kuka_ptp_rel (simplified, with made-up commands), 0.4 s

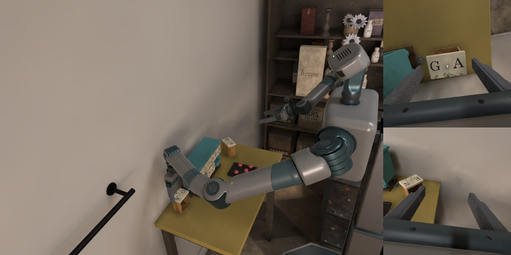R joints 20 89 -63 139 -22 -52 -77, 512 -430 228, 90 0 -44, 0 -100 0, 98. L joints 63 26 -61 63 61 -93 28, 743 255 113, 0 0 -100, 5 100 0, 112. Torso joints 871. Base. Camera 54 1116 1199, 46 -71 -53, -87 -48 -11

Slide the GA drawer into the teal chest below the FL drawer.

L: PTP_REL {A1 -0.19, A2 -0.21, A3 -0.01, A4 -0.51, A5 -0.15, A6 0.21, A7 -0.25}
L: GRIP(71.8)
